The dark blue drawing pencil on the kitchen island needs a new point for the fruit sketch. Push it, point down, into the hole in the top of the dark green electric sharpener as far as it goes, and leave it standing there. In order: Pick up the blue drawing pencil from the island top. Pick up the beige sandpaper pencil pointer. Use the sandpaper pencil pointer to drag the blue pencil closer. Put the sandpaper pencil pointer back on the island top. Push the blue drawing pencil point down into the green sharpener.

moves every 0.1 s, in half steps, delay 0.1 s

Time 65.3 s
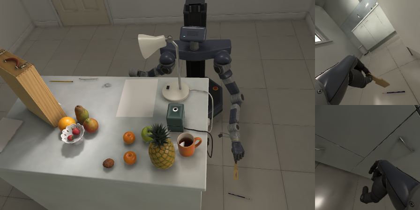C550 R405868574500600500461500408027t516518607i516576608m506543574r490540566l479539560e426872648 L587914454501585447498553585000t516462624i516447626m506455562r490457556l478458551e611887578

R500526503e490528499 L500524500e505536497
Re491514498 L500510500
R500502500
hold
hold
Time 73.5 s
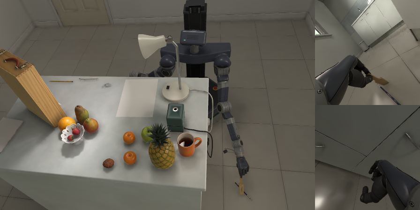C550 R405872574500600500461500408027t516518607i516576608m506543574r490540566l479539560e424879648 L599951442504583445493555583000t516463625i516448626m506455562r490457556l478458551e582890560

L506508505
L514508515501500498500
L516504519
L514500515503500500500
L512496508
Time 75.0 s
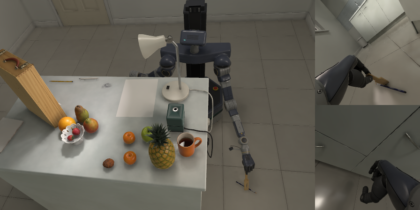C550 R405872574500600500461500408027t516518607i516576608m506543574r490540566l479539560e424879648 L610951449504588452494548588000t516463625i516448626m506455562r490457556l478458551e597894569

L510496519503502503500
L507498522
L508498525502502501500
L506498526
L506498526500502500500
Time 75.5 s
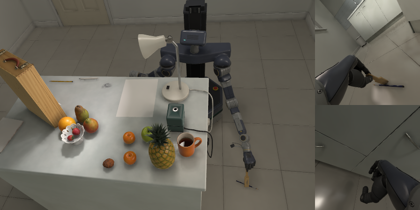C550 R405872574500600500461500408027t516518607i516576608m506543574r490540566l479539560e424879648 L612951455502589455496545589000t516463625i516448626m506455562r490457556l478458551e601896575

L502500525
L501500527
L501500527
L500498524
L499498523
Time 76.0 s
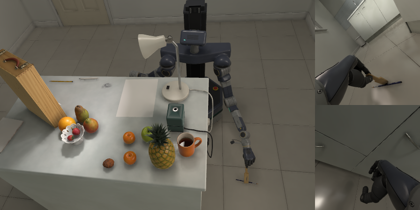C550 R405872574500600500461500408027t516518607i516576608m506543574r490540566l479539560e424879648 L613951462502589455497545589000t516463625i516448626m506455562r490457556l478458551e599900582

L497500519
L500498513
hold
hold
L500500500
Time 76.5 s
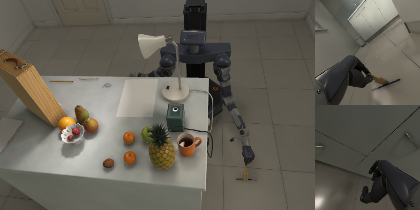C550 R405872574500600500461500408027t516518607i516576608m506543574r490540566l479539560e424879648 L613951466502589455497545589000t516463625i516448626m506455562r490457556l478458551e597902587

Lt501487496
hold
L499500504
L499500510
L501500514
L501500520
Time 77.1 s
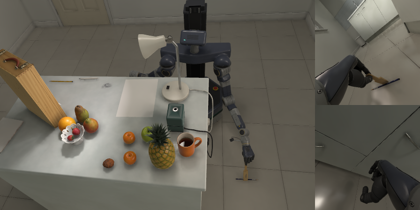C550 R405872574500600500461500408027t516518607i516576608m506543574r490540566l479539560e424879648 L613951467501589455497545589000t515463625i516448626m506455562r490457556l478458551e597903588

L501500527
L499500531
L501498538
L500500545
L501500548
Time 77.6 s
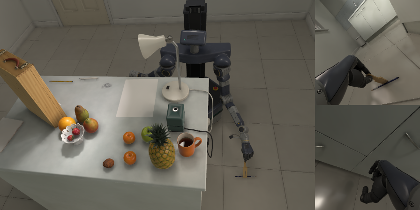C550 R405872574500600500461500408027t516518607i516576608m506543574r490540566l479539560e424879648 L613951475502589455497545589000t515463625i516448626m506455562r490457556l478458551e593905595

L501500548
L501498548
L499500550
L501500551
L502500552
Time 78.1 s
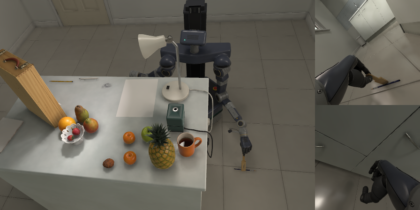C550 R405872574500600500461500408027t516518607i516576608m506543574r490540566l479539560e424879648 L613951489502589455497545589000t515463625i516448626m506455562r490457556l478458551e585907606

L500500552
L500500552
L501500551
L502500549
L500500545
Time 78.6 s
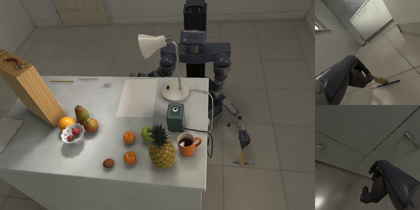C550 R405872574500600500461500408027t516518607i516576608m506543574r490540566l479539560e424879648 L614951503502589455497545589000t515463625i516448626m506455562r490457556l478458551e576906615

L500500543e467494514
L500500540
L501500535
L499500528
L502500523t503487496i502512496
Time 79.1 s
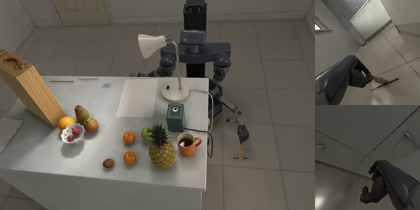C550 R405872574500600500461500408027t516518607i516576608m506543574r490540566l479539560e424879648 L614951515502589455497545589000t515463625i516448626m506455562r490457556l478458551e567905619

L503500518
L501500514
hold
L500500503
L500494494
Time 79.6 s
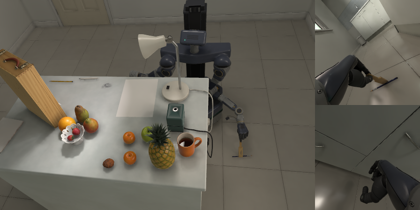C550 R405872574500600500461500408027t516518607i516576608m506543574r490540566l479539560e424879648 L614951519502589455497545589000t516463625i516448626m506455562r490457556l478458551e564904621

L499488486
L500480479
L501472477
L501464480
L500460484
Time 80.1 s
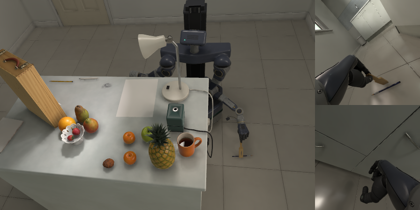C550 R405872574500600500461500408027t516518607i516576608m506543574r490540566l479539560e424879648 L614946514502589455497545589000t516463625i516448626m506455562r490457556l478458551e567905620

L499462489
L500470494
L501484498
L500494500
hold
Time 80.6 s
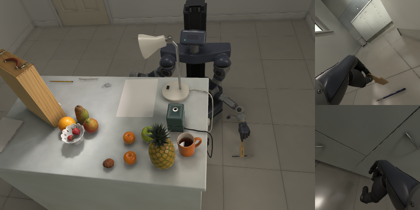C550 R405872574500600500461500408027t516518607i516576608m506543574r490540566l479539560e424879648 L614939512502589455497545589000t516463625i516448626m506455562r490457556l478458551e568905619

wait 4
L503500500
hold
L500500500
hold
hold
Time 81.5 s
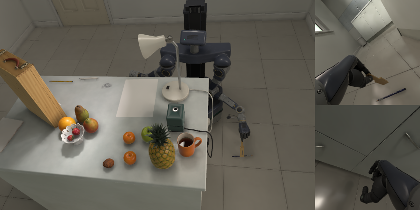C550 R405872574500600500461500408027t516518607i516576608m506543574r490540566l479539560e424879648 L614939512502589455497545589000t516463625i516448626m506455562r490457556l478458551e568905619

R502496501 L500498500
R502492501 L500494500
R502486501e500486500 L502486501e498488499
R500480500e502478501 L502480501e498476499
R500474500e503474500 L500474500e498470499
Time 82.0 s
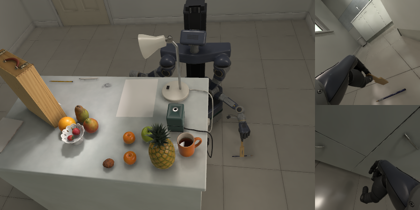C550 R405871574500600500461500408027t516518607i516576608m506543574r490540566l479539560e424877648 L614937512501589455497545589000t516463625i516448626m506455562r490457556l478458551e568904619

R500468503e503470500 L500470500e500468500
R500462503e500462500 L500462500e500462500
R502456501e497458500 L500456500e500460500
R502450501e494454498 L500452500e500460500
R502448501e491452498 L502450501e500460500
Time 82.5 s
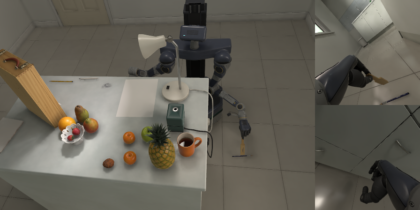C550 R405861574500600500461500408027t516518607i516576608m506543574r490540566l479539560e424868648 L614928512502589455497545589000t516463625i516448626m506455562r490457556l478458551e568894619

R500454500e496456499 L502454501e500460500
R500458500e498458499 L502458501e500460500
R502460501e500460500 L500460500e500460500
R502462501e503462500 L500464500e500460500
R502462501e501462498 L500462500e500460500
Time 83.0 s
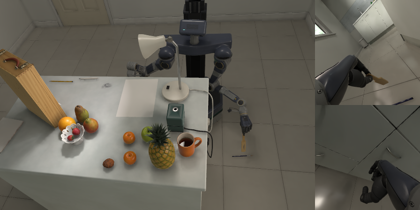C550 R405849574500600500460500408027t516518607i516576608m506543574r490540566l479539560e423856648 L614915512502589455497545589000t516463625i516448626m506455562r490457556l478458551e568883619

R502458501e498460499 L500458500e500460500
R502458501e498460499 L500460500e500460500
R502458501e498458499 L502460501e500460500
R502460501e500460500 L502460501e500460500
R502460501e500460500 L500460500e500460500
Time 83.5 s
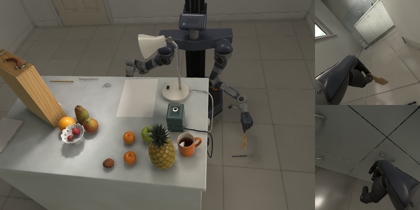C550 R405838574500600500461500408027t516518607i516576608m506543574r490540566l479539560e423845648 L614905512502589455497545589000t516463625i516448626m506455562r490457556l478458551e568872619

R502462501e500462500 L500462500e500460500
R502462501e500462500 L502462501e500460500
R500460500e500460500 L502462501e500460500
R500456500e498458499 L500458500t502487495e500460500
R502456501e498458499 L500458500e500460500
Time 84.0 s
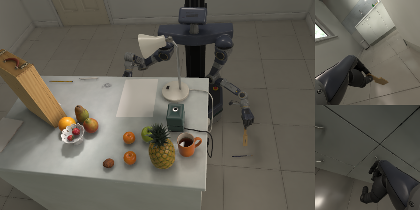C550 R405826574500600500461500408027t516518607i516576608m506543574r490540566l479539560e423832648 L614893512501589455497545589000t516463625i516448626m506455562r490457556l478458551e568859619

R502458501e500460500 L502458501e500460500
R502460501e500460500 L502460501e500460500
R502460501e500462500 L500460500e500460500
R502460501e501462498 L500462500e500460500
R502458501e498458499 L502458501e500460500
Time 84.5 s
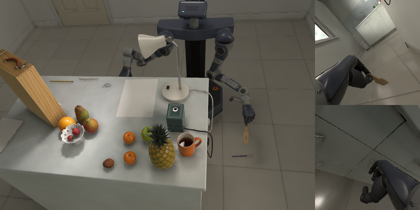C550 R405816574500600500461500408027t516518607i516576608m506543574r490540566l479539560e423823648 L614883512502589455497545589000t516463625i517448626m506455562r490457556l478458551e568850619

R502458501e498458499 L502458501e500460500
R502460501e500460500 L502460501e500460500
R502462501e503462500 L500464500e500460500
R502458501e500460500 L502460501e500460500
R502456501e498458499 L502456501e500460500
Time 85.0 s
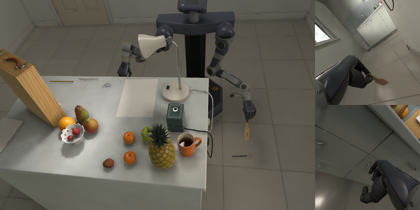C550 R405805574500600500461500408027t516518607i516576608m506543574r490540566l479539560e423812648 L614872512501589455497545589000t516463625i517448626m506455562r490457556l478458551e568839619

R500460503e500460500 L502460501e500460500
R500462503e500462500 L500462500e500460500
R502460501e500460500 L500462500e500460500
R502456501e498458499 L502458501e500460500
R502458501e500460500 L502460501e500460500
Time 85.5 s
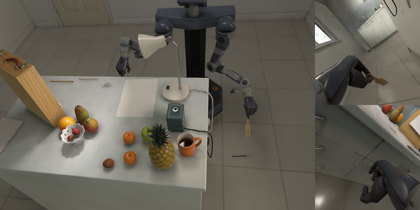C550 R405794574500600500460500408027t516518607i516576608m506543574r490540566l479539560e423801648 L614861512502589455497545589000t516463625i517448626m506455562r490457556l478458551e568828619

R502460501e500460500 L502460501e500460500
R502458501e500460500 L502458501e500460500
R502458501e500460500 L502458501e500460500
R502458501e500460500 L500460500e500460500
R502460501e500460500 L500460500e500460500
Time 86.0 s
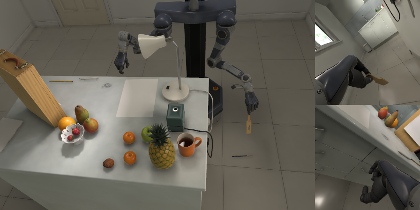C550 R405783574500600500461500408027t516518607i516576608m506543574r490540566l479539560e423790648 L614849512502589455497545589000t516463625i517448626m506455562r490457556l478458551e568817619

R503462503e503462500 L502462501e500460500
R503468503e507466501 L502468501e500460500
R502474501e507472501 L502476501e500464500
R500480503e503480500 L502482501e500476500
R500486503e500488500 L500488503e500488500
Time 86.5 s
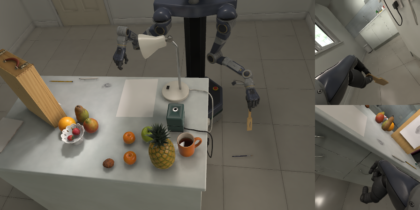C550 R405774574500600500461500408027t516518607i516576608m506543574r490540566l479539560e424780648 L614840512502589455497545589000t516463625i517448626m506455562r490457556l478458551e568807619

Le500496500
L500496500
hold
hold
hold
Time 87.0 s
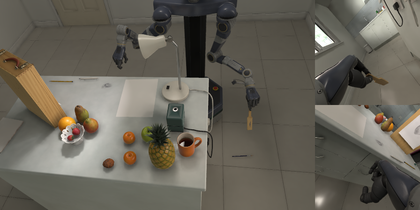C550 R405772574500600500461500408027t516518607i516576608m506543574r490540566l479539560e424779648 L614839512502589455497545589000t516463625i517448626m506455562r490457556l478458551e568805619

R502496501 L502496501
R502486501e500488500 L502488501e500488500
R502474501e500474500 L502474501e500472500
R502462501e500462500 L502462501e500462500
R503452503e496454499 L502452501e500460500
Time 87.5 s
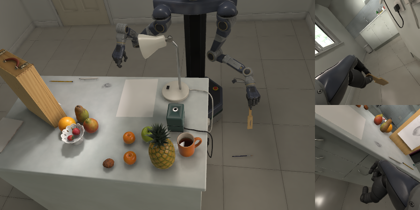C550 R405769574500600500461500408027t516518607i516576608m506543574r490540566l479539560e424776648 L614835512502589455497545589000t516463625i517448626m506455562r490457556l478458551e568802619

R503448503e491452498 L500448503e500460500
R502454501e494456498 L502454501e500462500
R502458501e498460499 L502460501e500462500
R502458501e498460499 L502462501e500460500
R502458501e500460500 L502460501e500460500
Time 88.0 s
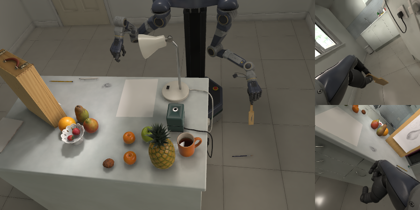C550 R405755574500600500460500408027t516518607i516576608m506543574r490540566l479539560e423761648 L614821512502589455497545589000t516463625i517448626m506455562r490457556l478458551e568789619

R502460501e500460500 L502460501e500460500
R502460501e500462500 L502460501e500460500
R503462503e503462500 L502462501e500460500
R503460503e500460500 L502460501e500460500
R502458501e500460500 L502460501e500460500
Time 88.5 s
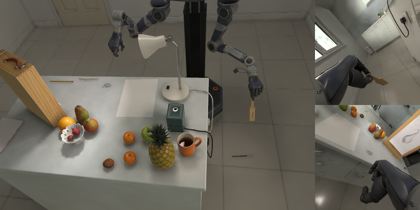C550 R405745574500600500461500408027t516518607i516576608m506543574r490540566l479539560e423753648 L614812512501589455497545589000t516463625i517448626m506455562r490457556l478458551e568780619

R500460503e501460498 L502462501e500460500
R500468503e507468501 L502470501e500460500
R502480501e509478502 L502480501e500470500
hold
hold
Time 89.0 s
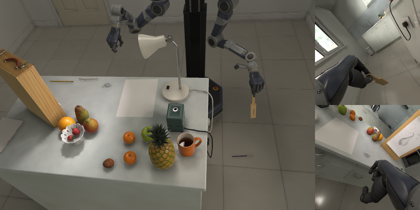C550 R405737574500600500461500408027t516518607i516576608m506543574r490540566l479539560e424744648 L614804512502589455497545589000t516463625i517448626m506455562r490457556l478458551e568770619

hold
hold
hold
L497482503496502499500
L495462503493506499500
L489446504487508500500
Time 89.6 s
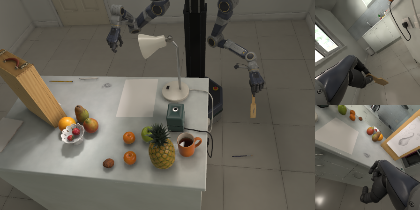C550 R405737574500600500461500408027t516518607i516576608m506543574r490540566l479539560e424744648 L613803512502589454497546589000t516463625i517448626m506455562r490457556l478458551e568770619

L483436504482512500500
L479430506479516500500
L476426506475518502500
R503498503 L475428508473520503500
L472430508475520505500
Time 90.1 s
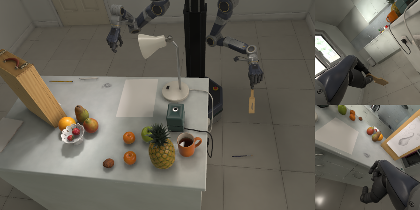C550 R405737574500600500461500408027t516518607i516576608m506543574r490540566l479539560e424744648 L608785513495579439508561579000t516463625i517448626m506455562r490457556l478458551e566769621

L472432508474520506500
L472436508475522508500
L475438508477524509500
L472440508477524509500
L471444509477524509500
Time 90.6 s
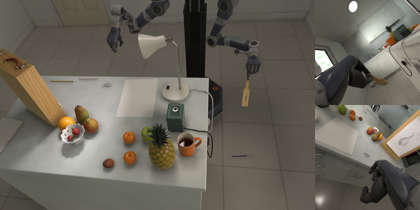C550 R405737574500600500461500408027t516518607i516576608m506543574r490540566l479539560e424744648 L599766514477562425518578560000t516463625i517448626m506455562r490457556l478458551e567770620

L471446509478524510500
L471448509480524511500
L468452509480524511500
L467454508482524511500
L465454510482526511500
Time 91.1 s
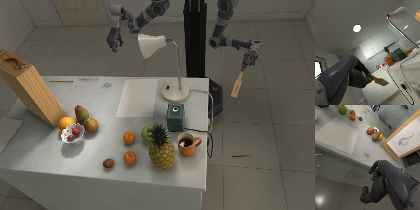C550 R405737574500600500461500408027t516518607i516576608m506543574r490540566l479539560e424744648 L589749516453541422521591536000t516463625i517448626m506455562r490457556l478458551e571771616

L464456511481526513500
L461460511483526514500
L458464512485526514500
L457466513485526514500
L451468513485526514500
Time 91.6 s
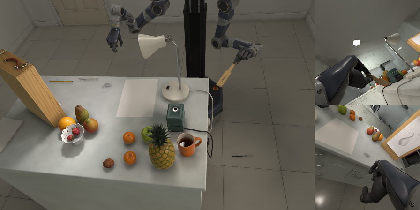C550 R405737574500600500461500408027t516518607i516576608m506543574r490540566l479539560e424744648 L577737520430523432516597517000t516463625i517448626m506455562r490457556l478458551e575771614

L447472515485526514500t502486495i502510496
L440478517487528515500
L435482520487528515500
L425488523488526514500
L417496523491526513500
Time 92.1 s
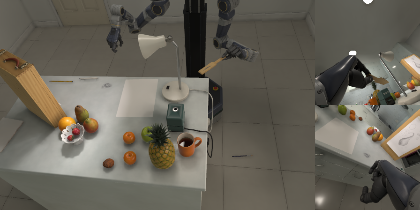C550 R405737574500600500461500408027t516518607i516576608m506543574r490540566l479539560e424744648 L561730524415507449506600503000t515464625i517449625m506455562r490457556l478458551e577772615

L411506524494522513500
L407516525496518510500
L407524525498512506500e489496522
L410530525499508504500e486496522
L412534522500502503500
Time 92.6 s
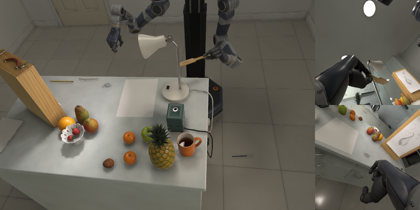C550 R405737574500600500461500408027t516518607i516576608m506543574r490540566l479539560e424744648 L536733531406495466496600498000t515464625i517449625m506455562r490457556l478458551e576771619

L414540521501498498500
L416544518501494496500
L419546514501492496500
L430544511503490497500
L445538505504490495500
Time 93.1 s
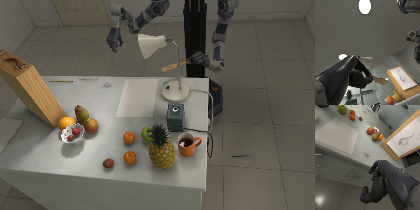C550 R405737574500600500461500408027t516518607i516576608m506543574r490540566l479539560e424744648 L511744536407497463497600498000t515464625i517449625m506455562r490457556l478458551e575770625

L461530503501492496500
L472524499500496497500
L480518496501498498500
L488512495501498498500
L495506496
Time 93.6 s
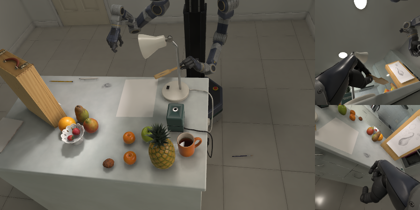C550 R405737574500600500461500408027t516518607i516576608m506543574r490540566l479539560e424744648 L500753536409500458500600500000t515464625i517449625m506455562r490457556l478458551e577770623

L500502500
hold
hold
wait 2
L503498503
L505496504
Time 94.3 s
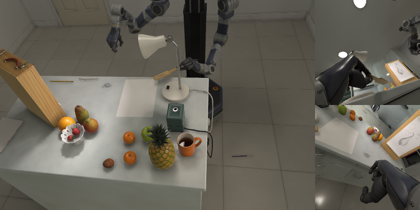C550 R405737574500600500461500408027t516518607i516576608m506543574r490540566l479539560e424744648 L499754535410501457501600500000t515464625i517449625m506455562r490457556l478458551e578771622

hold
hold
hold
L503508500
L503516497t503484495i501508497
L503522497
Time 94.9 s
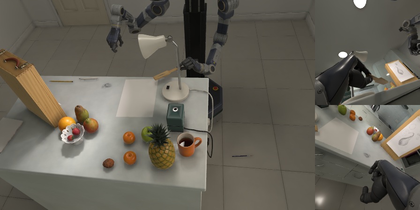C550 R405737574500600500461500408027t516518607i516576608m506543574r490540566l479539560e424744648 L499754536410501457501600500000t515464625i517449625m506455562r490457556l478458551e577770623

L503526497
L503528500
L503524500
L502520501
L502514501
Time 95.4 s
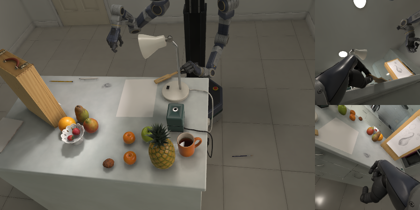C550 R405737574500600500461500408027t516518607i516576608m506543574r490540566l479539560e424744648 L500762535410500457500600500000t516464625i517449625m506455562r490457556l478458551e579771619

L502510501
L502504501
L502502501
hold
hold
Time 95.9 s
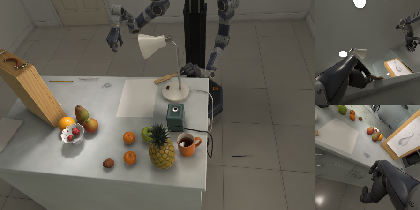C550 R405737574500600500461500408027t516518607i516576608m506543574r490540566l479539560e424744648 L499764535410500457500600500000t516464625i517449625m506455562r490457556l478458551e580771618

hold
Lt501492498i500504499
Lt500501500i500499500
Lt500502500i500499501
Lt500503500i500498501
Lt500503500i499496501
Lt500506499i498489500m500501503r500501502l500501501
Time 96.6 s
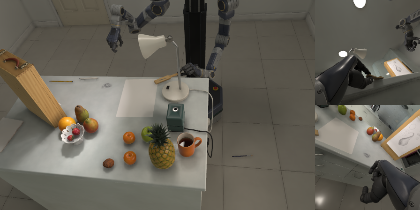C550 R405737574500600500461500408027t516518607i516576608m506543574r490540566l479539560e424744648 L499764535410500457500600500001t515467625i517447626m506455562r490457556l478458551e580771618

Lt500509500i498486500m500501507r500504504l501502505
Lt500505499i499489499m500501504r500501505l500501503
Lt500501500i500495499m500500506r500501503l501502506
Lt500498500m500500505r500499504
Lm500500505r500500504
